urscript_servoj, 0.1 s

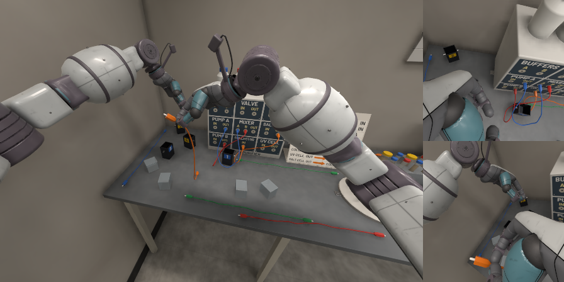R joints 90 35 -43 121 74 -78 89, 620 64 1196, -27 74 -62, 96 14 -26, 0, tips 24 45 134, 28 63 135, 9 55 82. L joints 116 29 -74 66 100 -84 55, 868 56 1136, -50 -53 -69, -82 2 58, 7, tips 24 -39 133, 26 -78 135, 9 -54 93. Torso joints 441. Base. Camera 222 -6 1413, 81 -6 -58, -7 -100 0
servoj([1.5726, 0.6058, -0.7461, 2.1202, 1.2992, -1.3688, 1.5477]) # right
rq_move(255) # right
set_thumb([0.024, 0.045, 0.134]) # right
set_index([0.028, 0.063, 0.135]) # right
set_middle([0.009, 0.055, 0.082]) # right
servoj([2.0215, 0.5080, -1.2873, 1.1467, 1.7446, -1.4649, 0.9638]) # left
rq_move(240) # left
set_thumb([0.024, -0.039, 0.133]) # left
set_index([0.026, -0.078, 0.135]) # left
set_middle([0.009, -0.054, 0.093]) # left
set_torso([0.441])
set_base([0.000, 0.000, 0.0000])

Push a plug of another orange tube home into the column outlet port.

servoj([1.6193, 0.6379, -0.6812, 2.1562, 1.3747, -1.4367, 1.6880]) # right
set_thumb([0.026, 0.062, 0.125]) # right
set_index([0.031, 0.047, 0.124]) # right
set_middle([0.009, 0.055, 0.083]) # right
set_middle([0.009, -0.054, 0.092]) # left
